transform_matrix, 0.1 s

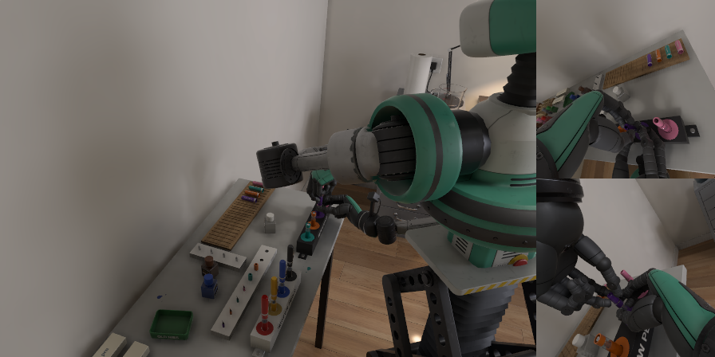R 420 196 74, 45 87 -21, 89 -46 1, 7, tips 15 35 124, 24 56 125, 5 57 125, -10 43 56, -22 42 51. L 421 196 110, -1 0 -100, -20 -98 0, 7, tips 16 -36 124, 24 -57 126, 6 -59 125, -10 -40 66, -21 -39 60. Base. Camera -552 608 840, 82 -20 -54, -24 -97 0
right matrix: 0.089 0.890 0.447 0.420 0.192 -0.455 0.869 0.196 0.977 0.009 -0.212 0.074; gripper: 0.007; thumb: 0.015 0.035 0.124; index: 0.024 0.056 0.125; middle: 0.005 0.057 0.125; ring: -0.010 0.043 0.056; little: -0.022 0.042 0.051
left matrix: 0.980 -0.197 -0.006 0.421 -0.197 -0.980 -0.002 0.196 -0.005 0.004 -1.000 0.110; gripper: 0.007; thumb: 0.016 -0.036 0.124; index: 0.024 -0.057 0.126; middle: 0.006 -0.059 0.125; ring: -0.010 -0.040 0.066; little: -0.021 -0.039 0.060
base: 0.000 0.000 0.000

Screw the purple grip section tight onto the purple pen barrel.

right matrix: 0.089 0.890 0.447 0.420 0.191 -0.455 0.870 0.196 0.978 0.008 -0.210 0.074; gripper: 0.000; thumb: 0.017 0.060 0.114; index: 0.021 0.042 0.120; middle: 0.005 0.045 0.120; ring: -0.011 0.044 0.055; little: -0.022 0.041 0.052
left matrix: 0.926 -0.378 -0.007 0.420 -0.378 -0.926 -0.005 0.196 -0.005 0.007 -1.000 0.110; gripper: 0.005; thumb: 0.015 -0.039 0.125; index: 0.024 -0.056 0.126; middle: 0.006 -0.060 0.125
